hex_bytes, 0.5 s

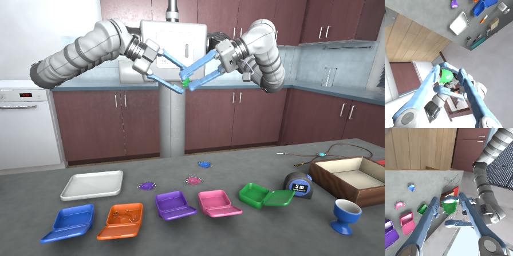R -28 73 693, 83 52 18, 40 -80 45, 54. L -9 68 667, -84 54 2, -38 -58 -71, 50. Camera 366, 1 33 95, 100 -3 0

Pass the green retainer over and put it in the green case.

8008008008008008009AD7FE8008077F280C816BC2
